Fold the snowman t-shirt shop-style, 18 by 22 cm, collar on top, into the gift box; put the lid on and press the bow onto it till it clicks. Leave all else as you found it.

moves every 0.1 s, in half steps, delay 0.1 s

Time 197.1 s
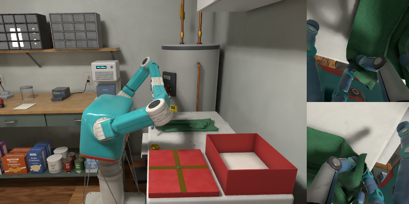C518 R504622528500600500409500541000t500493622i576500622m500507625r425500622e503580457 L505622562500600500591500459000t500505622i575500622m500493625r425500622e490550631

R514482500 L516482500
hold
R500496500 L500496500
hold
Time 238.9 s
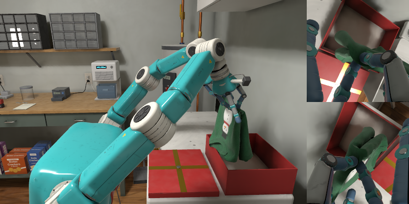C518 R566565414545589507413542527000t500490619i583500619m500502624r424500622e497560373 L566565447545589493586455476000t500513620i575500622m500500623r425500622e492552490

R504536500500500516500 L504538500500500514500
R500538502500500516500 L502538500500500516500
R498538500498500514500 L498536500502500516500
R496534500497500512500 L496534500502500514500
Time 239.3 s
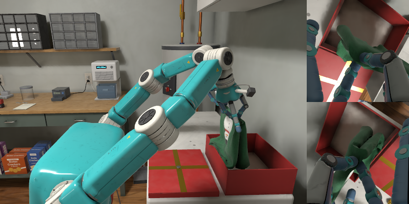C518 R567574414534594507409531526000t500491619i583500619m500502624r424500622e500565376 L567574447535593493590464476000t500513620i575500622m500500623r425500622e496555489

R496528500497500512500 L496530500501500512500
R494522499499500510500 L494522501501500510500
R494514501499500506500t500528476 L494514499503500506500
R496506498
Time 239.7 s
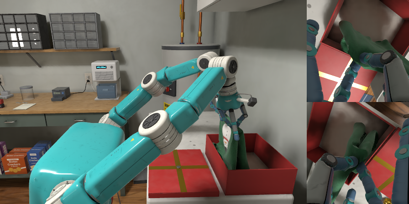C518 R566580414527596506407525526000t500491619i583500619m500502624r424500622e502567376 L566580447527596494593473476000t500512620i575500622m500500623r425500622e498557489

L496498500500500502500
hold
hold
Lt500470475
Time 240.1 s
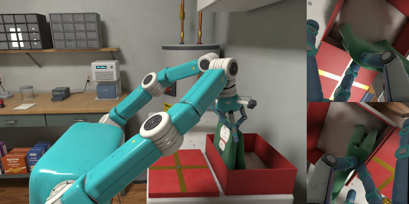C518 R566581414526596505406524526000t500491619i583500619m500502624r424500622e502567375 L566581446526597495593474475000t500512620i575500622m500500623r425500622e498558488

hold
hold
hold
hold
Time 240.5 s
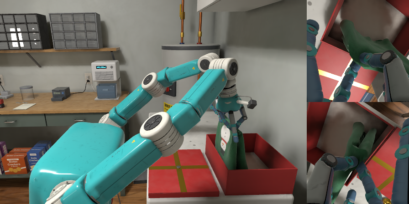C518 R566581414526596505406524526000t500491619i583500619m500502624r424500622e502567375 L566581446526597495593474475000t500512620i575500622m500500623r425500622e498558488

hold
hold
hold
hold
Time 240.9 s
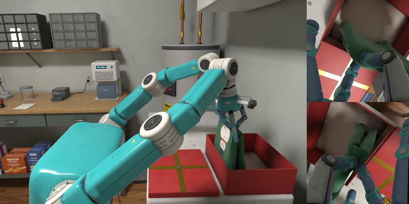C518 R566581414526596505406524526000t500491619i583500619m500502624r424500622e502567375 L566581446526596495593474475000t500512620i575500622m500500623r425500622e498558488

hold
hold
hold
hold
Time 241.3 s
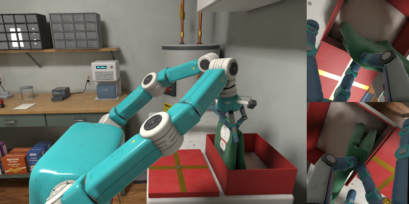C518 R566581414526596505406524526000t500491619i583500619m500502624r424500622e502567375 L566581446526596495593474475000t500512620i575500622m500500623r425500622e498558488

hold
hold
hold
hold
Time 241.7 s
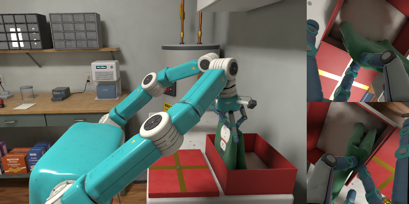C518 R566581414526596505406524526000t500491619i583500619m500502624r424500622e502567375 L566581446526596495593474475000t500512620i575500622m500500623r425500622e498558488

hold
hold
hold
R498504500 L500506500
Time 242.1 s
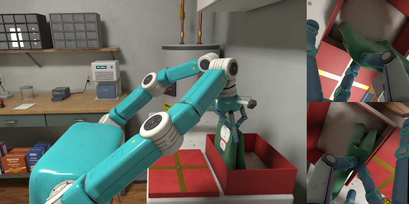C518 R566581414526596505406524526000t500491619i583500619m500502624r424500622e502567375 L566581446526596495593474475000t500512620i575500622m500500623r425500622e498558488

R500512500 L500514500
R504520500 L504520502
R508522499e508506481 L506522501
R512522499502500500500 L512522501498500498500
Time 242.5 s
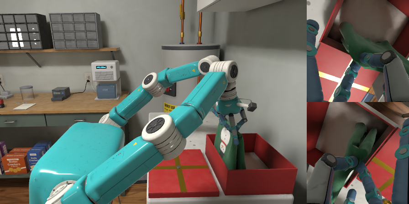C518 R567585414526596505406524526000t500491619i583500619m500502624r424500622e504569371 L567585447526596495593474475000t500512620i575500622m500500623r425500622e499558491

R516518500504500498500 L518520500498500496500
R520518500 L522518500498500496500
R524518499502500496500 L522518500
R524518499 L522516500500500496500
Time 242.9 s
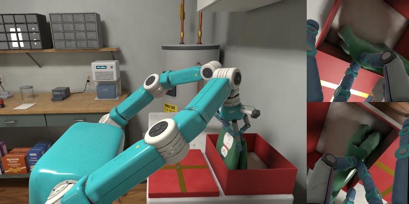C518 R571589414527596507407525526000t500491619i583500619m500502624r424500622e506571371 L571590446528596493593472476000t500512620i575500622m500500623r425500622e501561491

R522516500500498496500 L522516500500500496500
R520514500500500496500 L520512502500500496500
R518512500500500496500 L518510502500500496500
R514508500 L514508500
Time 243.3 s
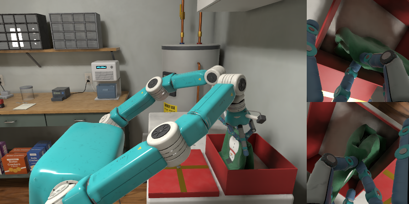C518 R577594414530595507407527526000t500491619i583500619m500502624r424500622e507574373 L576593447530595493592469476000t500512620i575500622m500500623r425500622e503564490

R510502501500500498500 L510504501
R504498500 L504500500500498498500
hold
hold
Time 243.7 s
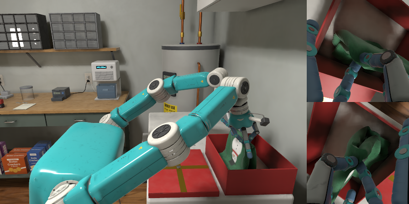C518 R579595414531595507408528526000t500491619i583500619m500502624r424500622e507575375 L578595447531595493592468476000t500512620i575500622m500500623r425500622e504565489

hold
hold
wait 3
R492500501500500502500 L494500501500500502500
R486502500500500504500 L486502502500500504500
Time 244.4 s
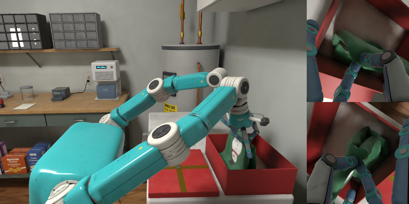C518 R579595414531595507408528526000t500491619i583500619m500502624r424500622e507575374 L578595447531595493592468476000t500512620i575500622m500500623r425500622e504564490

R480504500501500506500 L480504500501500506500
R476506501499500508500 L474504499501500508500
R472506501499500508500 L472506499501500508500
R474506499499500506500 L474506501501500508500e491490511
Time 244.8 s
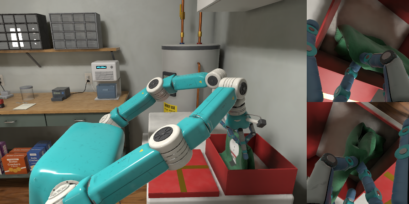C518 R574597414526596507406523526000t500491619i583500619m500502624r424500622e508575369 L574597447526596494593473476000t500512620i575500622m500500623r425500622e503563492

R476506499499500506500 L476506499501500506500
R476504499499500506500 L478504498501500506500
R480502500498500504500 L482502502
R488502499498500504500 L486500502500500504500
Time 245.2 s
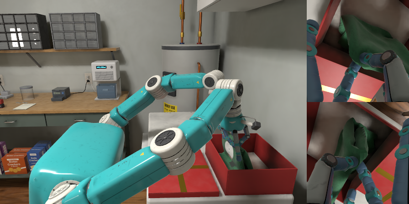C518 R569598414522597506405520526000t500491619i583500619m500502624r424500622e509575365 L569598447522597494594477476000t500512620i575500622m500500623r425500622e502562494

R492500501
hold
L498498498
hold
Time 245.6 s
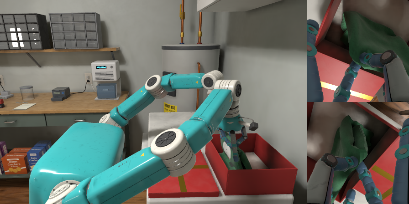C518 R568599414520598505405518526000t500491619i583500619m500502624r424500622e509575365 L568599447521598495595479476000t500512620i575500622m500500623r425500622e502562494

hold
hold
hold
hold
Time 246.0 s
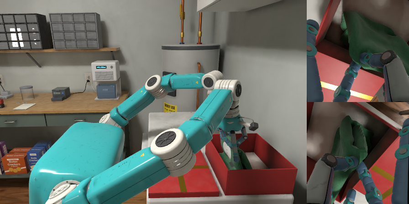C518 R568599414520598505405518526000t500491619i583500619m500502624r424500622e509575365 L568599446521598495595479476000t500512620i575500622m500500623r425500622e502562494

hold
hold
hold
hold
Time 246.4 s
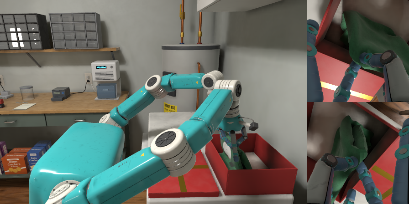C518 R568599414520598505405518526000t500491619i583500619m500502624r424500622e509575365 L568599446521598495595479476000t500512620i575500622m500500623r425500622e502562494

hold
R504484500500500498500 L504484502500500496500
R510468499501500494500 L508468501499500494500
R510452499503500492500 L510454501497500494500
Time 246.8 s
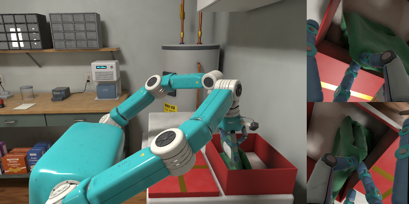C518 R569597414521598505405519526000t500491619i583500619m500502624r424500622e508574368 L569597447522597494594477475000t500512620i575500622m500500623r425500622e502561493

R508444499503498492500 L510444501497500492500
R504440502501500490500 L504438502499500488500
R496438502500500486500 L496436500500500486500
R490434499500500484500 L490436499500498486500
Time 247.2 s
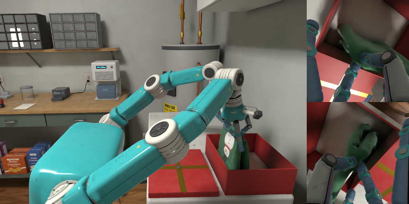C518 R571585414528596507407526526000t500491619i583500619m500502624r424500622e504569374 L571585447529596493592470476000t500512620i575500622m500500623r425500622e499559489

R490436497500500486500 L488438499500498486500
R488436501500500486500 L488436501500500484500
R486436502500502484500 L486434502500500484500
R482434498500502484500 L480436500500500484500
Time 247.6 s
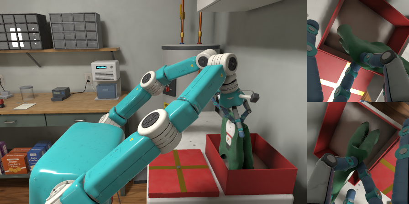C518 R569572414539592507410536526000t500491619i583500619m500502624r424500622e499563376 L569572447539592494589460476000t500513620i575500622m500500623r425500622e495554488

R476438499500500484500 L476438499500500486500
R470446501498500486500e480470478 L470446501499498488500
R466454500499500490500e481472476 L464456498499498490500
R454464499500500498500e485476471 L454464499500500496500
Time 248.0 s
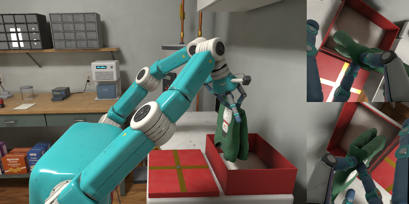C518 R564560414548587507415545527000t500491619i583500619m500502624r424500622e494557373 L564560446548588494585452477000t500513620i575500622m500500623r425500622e489549490

R444472500500500504500 L444472500500500502500
R439482498501500508500 L437484499501500508500
R438494501499500510500 L436494501501500512500
R436506501498500514500 L436506501502500514500e476484523
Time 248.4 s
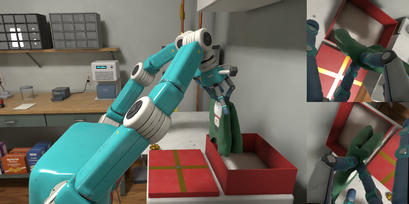C518 R553556414546589507413542527000t500491619i583500619m500502624r424500622e492553366 L552556446546589494586454476000t500513620i575500622m500500623r425500622e483545495

R437516499498500516500e495494470 L440516500502500516500e478488524
R450524499498500518500e495494472 L450526499502500518500e492496519
R464532500498500518500e497496476 L464534500500500520500e502502518
R478546500500498518500e505504475 L478546500500502520500
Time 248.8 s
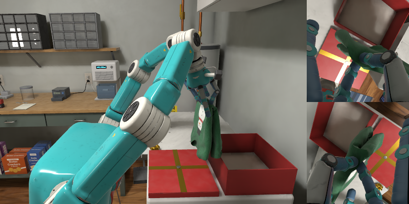C518 R541560413535594505409532526000t500491619i583500619m500502624r424500622e491552360 L540561446535594495591465476000t500512620i575500622m500500623r425500622e481543499

R486556502500498518500e515514474 L486554502500502518500
R496554498500500514500 L496554498500500514500
R502544500501500510500 L502546500499500508500
R504534500501500506500 L506534499501500506500
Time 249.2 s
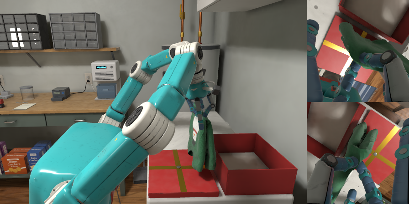C518 R539572413524597505406522526000t500491619i583500619m500503625r424500622e495556355 L538572446523597495594476476000t500512620i575500622m500500623r425500622e484546503

R506524501500500504500 L506522501
R504510502 L504510500500500502500
hold
hold
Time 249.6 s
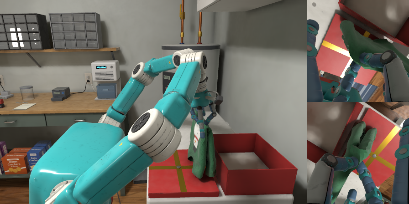C518 R540577414521598506405519526000t500491619i583500619m500503625r424500622e497558354 L540577446521598495595479475000t500512620i575500622m500500623r425500622e485547503

hold
hold
hold
hold
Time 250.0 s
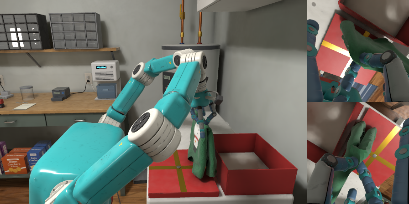C518 R540577414521598506405519526000t500491619i583500619m500503625r424500622e497558354 L540577446521598495595479475000t500512620i575500622m500500623r425500622e485547503

hold
hold
hold
Li494500501
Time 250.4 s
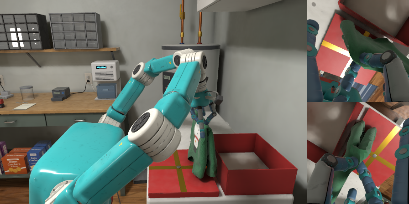C518 R540577414521598506405519526000t500491619i583500619m500503625r424500622e497558354 L540577446521598495594479475000t500512620i575500622m500500623r425500622e485547503

Li489500503
Li485500504
Li485500503
Li488500501
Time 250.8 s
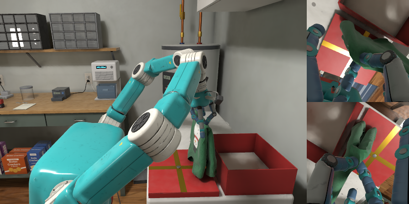C518 R540577414521598506405519526000t500491619i583500619m500503625r424500622e497558354 L540577446521598495594479475000t500512620i563500625m500500623r425500622e485547503

Li491500500
Li492500499
Li492500499
Li492500498
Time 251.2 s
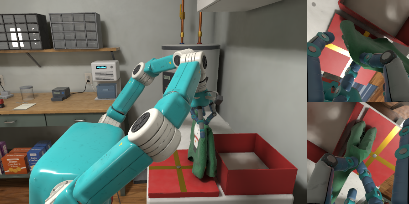C518 R540577414521598506405519526000t500491619i583500619m500503625r424500622e497558354 L540577446521598495594479475000t500512620i551500625m500500623r425500622e485547503

Li493500498
hold
hold
hold
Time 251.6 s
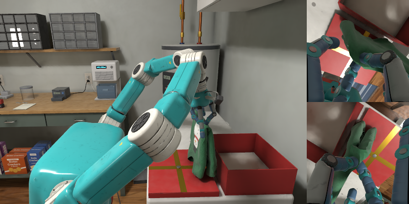C518 R540577414521598506405519526000t500491619i583500619m500503625r424500622e497558354 L540577446521598495594479475000t500512620i543500623m500500623r425500622e485547503

hold
hold
Ri503500498
Ri502500499
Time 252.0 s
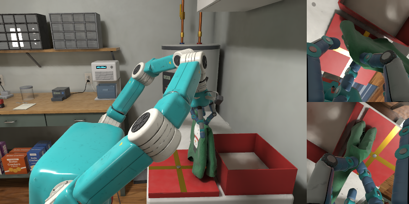C518 R540577414521598506405519526000t500491619i583500619m500503625r424500622e497558354 L540577446521598495594479475000t500512620i543500623m500500623r425500622e485547503

Ri494500503
Ri492500504
Ri490500505
Ri490500504
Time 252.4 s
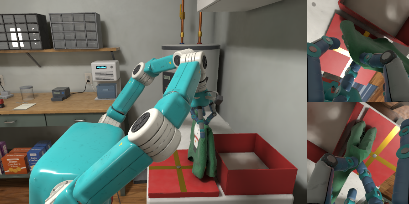C518 R540577414521598506405519526000t500491619i577500622m500503625r424500622e497558354 L540577446521598495594479475000t500512620i543500623m500500623r425500622e485547503

Ri491500503
Ri493500502
Ri493500501
Ri493500501
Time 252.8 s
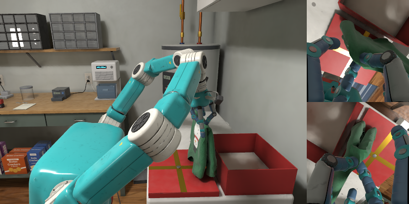C518 R540577414521598506405519526000t500491619i567500625m500503625r424500622e497558354 L540577446521598495594479475000t500512620i543500623m500500623r425500622e485547503

Ri493500500
Ri493500500
R500498500i492500500 L498498500
R506498499i492500499 L506498501
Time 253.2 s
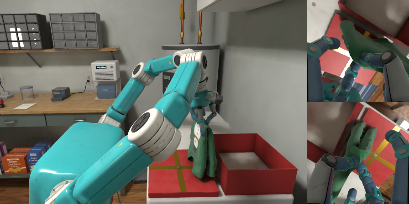C518 R540577414521598506405519526000t500491619i558500626m500503625r424500622e497558354 L540577446521598495594479475000t500512620i543500623m500500623r425500622e485547503

R516498498i492500499 L516498500500500498500
R526500499500500498500i493500498 L528500501
R534500500500500496500i493500498 L534500500500500498500
R538500500i494500498 L536500500500500496500
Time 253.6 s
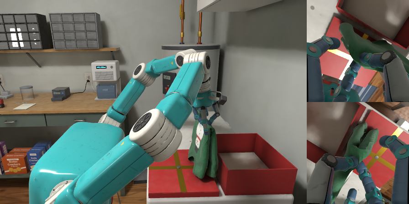C518 R544577414522597506405520526000t500491619i548500625m500503625r424500622e498559357 L544577446522597495594478475000t500512620i543500623m500500623r425500622e488549501

R536502500500500498500 L536500500
R536502500500500496500 L536500500500498496500
R536500500499500494500 L536500500500498496500
R536500500501500494500 L536500500499500494500
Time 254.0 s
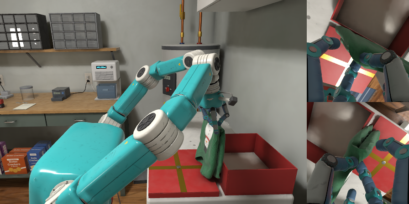C518 R553578414524597505406522526000t500491619i543500623m500503625r424500622e500561362 L553578446524597495594475476000t500512620i543500623m500500623r425500622e492551497

R536502500501500494500 L536502502499500494500
R536502500501500494500 L538502500499500494500
R536502500501500494500 L538502500499500492500
R536504500501500492500 L536504500499500492500
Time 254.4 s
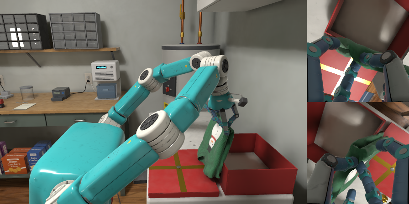C518 R561579414528596506407525526000t500491619i543500623m500503625r424500622e501563367 L561579446528596494593471476000t500512620i543500623m500500623r425500622e495554493

R536504500501500492500 L534504502499500492500
R534504500501500494500 L534504500499500494500
R534506500501500494500 L534506500497500494500
R534510500501500492500 L532508501497500492500
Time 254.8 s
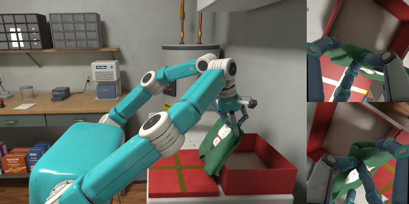C518 R570581414532594507408529526000t500491619i543500623m500503624r424500622e502566373 L570581447532594493591467476000t500512620i543500623m500500623r425500622e498558490

R532512499501500492500 L532512501499498492500
R530514499501500494500 L532516501499498494500
R530518499501502494500 L530518499499500494500
R528518503499500494500 L528518501499500494500
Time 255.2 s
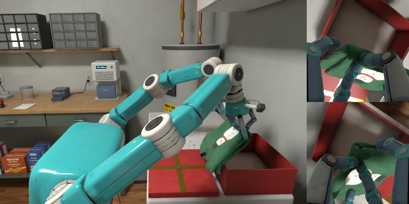C518 R577584414537593508410534526000t500491619i543500623m500502624r424500622e504570376 L577585447537593493590462477000t500512620i543500623m500500623r425500622e501561488

R524516499499500494500 L524514499499500494500
R518512500501500494500 L518512500499500494500
R512508499 L512508501
R506502499 L504502502
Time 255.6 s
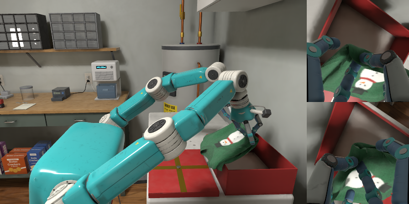C518 R582588414541591509411537527000t500491619i543500623m500502624r424500622e505572376 L582589447541591492588459476000t500512620i543500623m500500623r425500622e503563488

R500498502
hold
L498496498
hold
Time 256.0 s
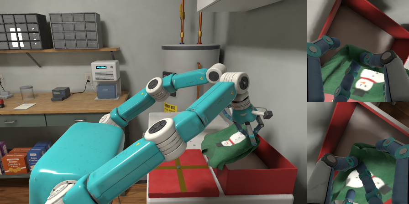C518 R583589414541591509411537527000t500491619i543500623m500502624r424500622e505573377 L583589447541591492588459476000t500512620i543500623m500500623r425500622e503563488

hold
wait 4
Li490500500
Li487500500
hold
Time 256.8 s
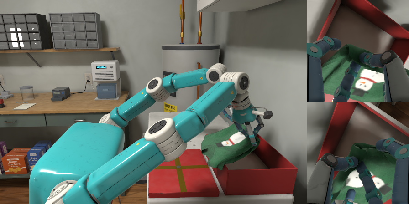C518 R583589414541591509411537527000t500491619i543500623m500502624r424500622e505572377 L583589447541591492588459476000t500512620i536500623m500500623r425500622e503563488

hold
hold
hold
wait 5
Ri487500500
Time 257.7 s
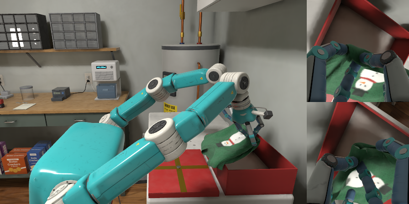C518 R583589414541591509411537527000t500491619i543500623m500502624r424500622e505572377 L583589447541591492588459476000t500512620i530500623m500500623r425500622e503563488

hold
hold
hold
hold
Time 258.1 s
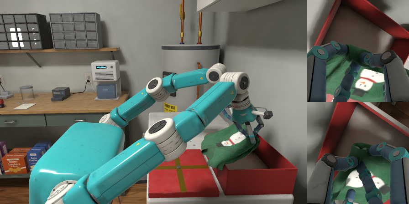C518 R583589414541591509411537527000t500491619i531500623m500502624r424500622e505572377 L583589447541591492588459476000t500512620i530500623m500500623r425500622e503563488

hold
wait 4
R504502500 L504502500
R510510497 L510510499500500498500
R516518498500502498500 L516518498500502498500
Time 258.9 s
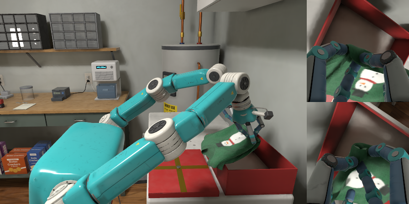C518 R584590414541591509411537526000t500491619i530500623m500502624r424500622e505574379 L584590446541591492588458476000t500512620i530500623m500500623r425500622e504564487

R520522496 L520522498
R520522498502502498500e501522530 L522524498500502498500
R520524498502502498500e504520520 L520524498
R518526500500502496500e510514501 L518524500502500496500
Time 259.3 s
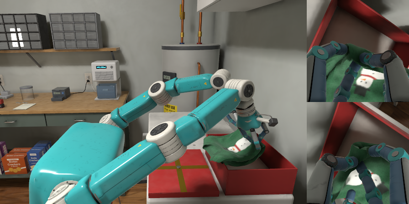C518 R589596413542590509412538528000t500491619i530500623m500502624r424500622e506578383 L589596446542590492587457475000t500512620i530500623m500500623r425500622e506569486

R518526498e510516497 L518524498
R518526498502502496500e507518507 L516528500500502496500
R518526502e510518497 L516526502500502496500
R516526500500502496500e512514483 L516528502
